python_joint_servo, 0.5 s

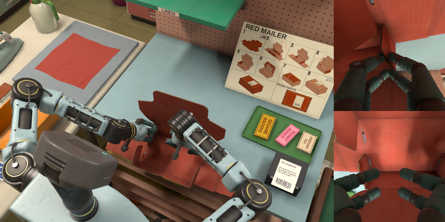R joints 72 27 -76 101 64 -93 -24, 489 -54 917, 21 2 -98, -8 100 1, 28, tips 19 -22 109, 19 23 110, -19 22 109, -19 -22 109. L joints 97 46 -120 124 30 -55 -1, 508 110 893, 67 -19 -72, 27 96 0, 0, tips 19 4 130, 19 -9 132, -19 -6 130, -19 4 130. Torso joints 678. Base. Camera -118 -341 2011, 52 31 -79, 48 -88 -3
right.servo_j([1.262, 0.473, -1.324, 1.771, 1.121, -1.626, -0.424])
right.gripper.move(0.028)
right.move_thumb(0.019, -0.022, 0.109)
right.move_index(0.019, 0.023, 0.110)
right.move_middle(-0.019, 0.022, 0.109)
right.move_ring(-0.019, -0.022, 0.109)
left.servo_j([1.697, 0.806, -2.103, 2.170, 0.519, -0.964, -0.014])
left.gripper.move(0.000)
left.move_thumb(0.019, 0.004, 0.130)
left.move_index(0.019, -0.009, 0.132)
left.move_middle(-0.019, -0.006, 0.130)
left.move_ring(-0.019, 0.004, 0.130)
torso.move(0.678)
base.move(0.000, 0.000, 0.000)

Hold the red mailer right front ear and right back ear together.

right.servo_j([1.120, 0.765, -1.354, 2.031, 1.050, -1.532, -0.427])
right.gripper.move(0.020)
right.move_thumb(0.019, -0.018, 0.109)
right.move_index(0.019, 0.018, 0.109)
right.move_middle(-0.019, 0.019, 0.109)
right.move_ring(-0.019, -0.019, 0.109)
left.servo_j([1.691, 0.802, -2.106, 2.160, 0.519, -0.957, -0.015])
left.move_thumb(0.019, -0.013, 0.120)
left.move_index(0.019, 0.024, 0.109)
left.move_middle(-0.019, 0.022, 0.112)
left.move_ring(-0.019, -0.023, 0.111)
